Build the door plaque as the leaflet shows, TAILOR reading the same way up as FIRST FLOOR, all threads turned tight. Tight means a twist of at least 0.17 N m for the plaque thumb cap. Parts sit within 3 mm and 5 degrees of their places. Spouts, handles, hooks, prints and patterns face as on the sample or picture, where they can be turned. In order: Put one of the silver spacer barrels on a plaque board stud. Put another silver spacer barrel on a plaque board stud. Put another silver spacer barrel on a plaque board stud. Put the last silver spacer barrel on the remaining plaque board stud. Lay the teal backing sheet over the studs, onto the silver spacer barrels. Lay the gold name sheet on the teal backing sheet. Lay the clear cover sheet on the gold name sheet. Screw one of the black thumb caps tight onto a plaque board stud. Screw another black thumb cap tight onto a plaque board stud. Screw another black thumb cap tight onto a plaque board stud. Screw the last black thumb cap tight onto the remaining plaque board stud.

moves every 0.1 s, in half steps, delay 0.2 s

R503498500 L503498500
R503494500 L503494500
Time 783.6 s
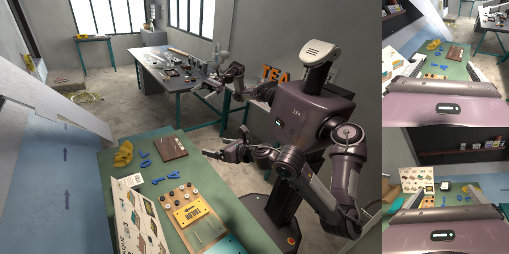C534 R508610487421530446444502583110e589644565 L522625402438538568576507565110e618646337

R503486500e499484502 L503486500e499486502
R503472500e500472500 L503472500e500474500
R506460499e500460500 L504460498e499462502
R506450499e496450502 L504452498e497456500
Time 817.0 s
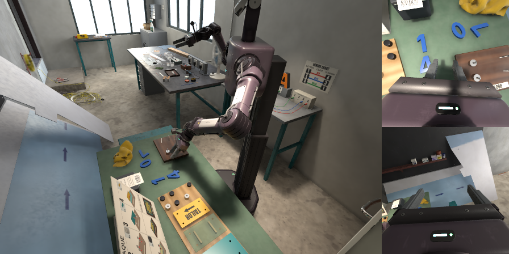C534 R472572603407530480479502598110e576606646 L474694457444582487477500597037e544596400

L541500399500468500500
L541500399500470500500
L543500401500470500500
L543500401499470502500
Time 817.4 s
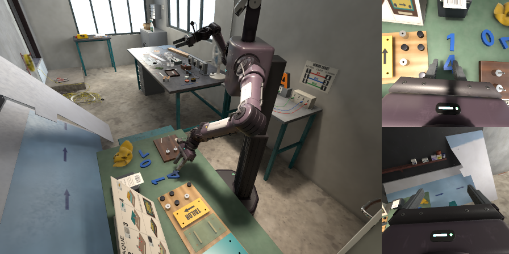C534 R472572603407530480479502598110e576606646 L483694435449582474455500589037e553587395

L540506404499474502500
L537518414500480500500
L528538438
L516556464
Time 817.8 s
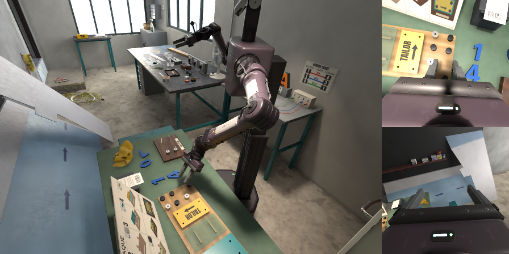C534 R472572603407530480479502598110e576606646 L492695414455582464437499578037e559580393

L507554485
L504542498
L503522503
hold
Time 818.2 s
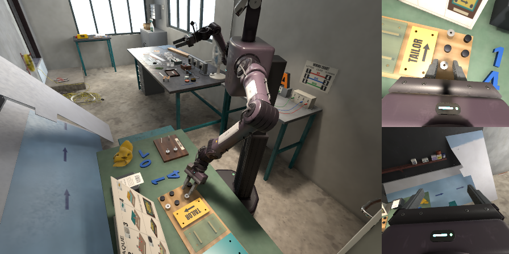C534 R472572603407530480479502598110e576606646 L495706406456582463435500576037e557586395

hold
hold
hold
hold
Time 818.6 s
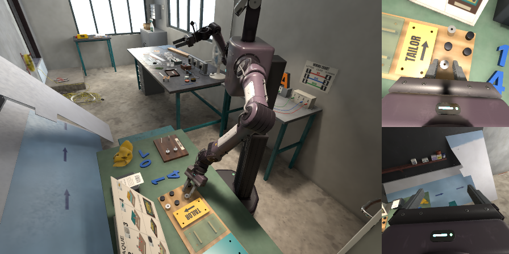C534 R472572603407530480479502598110e576606646 L495708407456582463436500576037e557587395

hold
hold
L500498500e492498501
hold
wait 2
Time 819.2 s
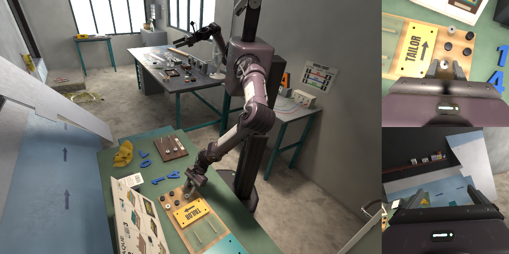C534 R472572603407530480479502598110e576606646 L495708407456582463435500576037e556586395

hold
L501506498
L500514497498500499500
L501518498
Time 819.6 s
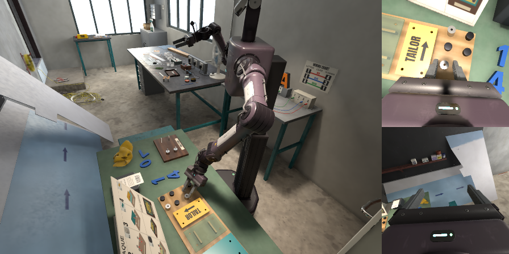C534 R472572603407530480479502598110e576606646 L495708406456582463435500576037e556587395

L500520500
L503518500
L503516500
hold
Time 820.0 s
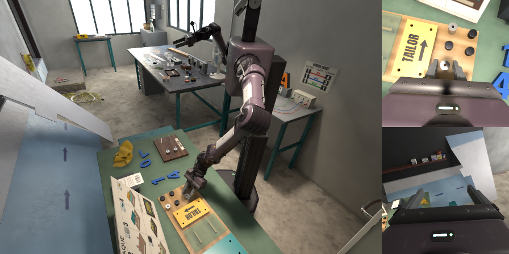C534 R472572603407530480479502598110e576606646 L494713406457582463435501576037e554590396

L502502501
hold
L502498501500500500477
hold
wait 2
